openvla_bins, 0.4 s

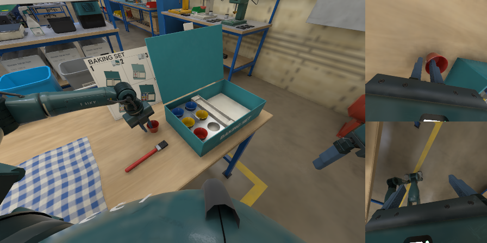R 381 108 311, 0 69 73, 98 15 -14, 110. L -161 28 625, 16 59 79, 76 -58 28, 19. Base. Head 12 46. Camera 502, 0 -70 -72

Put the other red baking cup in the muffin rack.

128 128 128 128 128 128 255 128 128 128 128 128 128 30 128 128 128 128 128
